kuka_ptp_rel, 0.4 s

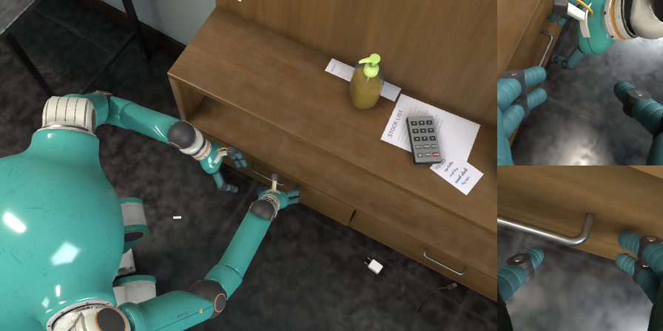R joints 86 8 -46 50 30 -37 73, 637 163 205, 39 50 -77, 90 -40 19, 70, tips 0 -44 145, 12 43 146, -12 43 147. L joints 37 42 -9 136 -153 76 -70, 501 177 362, 53 -29 -80, -41 -91 6, 65, tips 0 41 145, 12 -40 147, -12 -41 146. Torso joints 54. Camera 454 -391 1737, 6 40 -92, 98 -21 -3

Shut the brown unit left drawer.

R: PTP_REL {A1 1.25, A2 -1.07, A3 0.14, A4 -2.81, A5 1.03, A6 1.00, A7 -1.08}
R: GRIP(72.6)
L: GRIP(64.9)
